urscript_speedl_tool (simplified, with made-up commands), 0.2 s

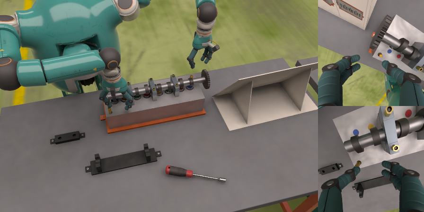R -165 841 679, 0 100 0, 100 0 -2, 49, tips 0 -34 145, 12 33 147, -12 33 147. L 162 820 891, -3 100 -3, -79 -4 -61, 50, tips 0 34 145, 12 -33 146, -12 -33 147. Base. Camera 991, -1 78 62, 100 1 0

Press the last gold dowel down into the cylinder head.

right: speedl(in_tool([0.000, 0.000, 0.000, 0.01, 0.02, 0.00]), a=5)
right: rq_move(155)
right: set_thumb([0.000, 0.000, 0.000])
right: set_index([0.000, 0.000, 0.000])
right: set_middle([0.000, 0.000, 0.000])
left: speedl(in_tool([0.000, 0.000, 0.000, 0.00, 0.00, 0.00]), a=5)
left: rq_move(153)
left: set_thumb([0.000, 0.000, 0.000])
left: set_index([0.000, 0.000, 0.000])
left: set_middle([0.000, 0.000, 0.000])
set_base([0.000, 0.000, 0.00])
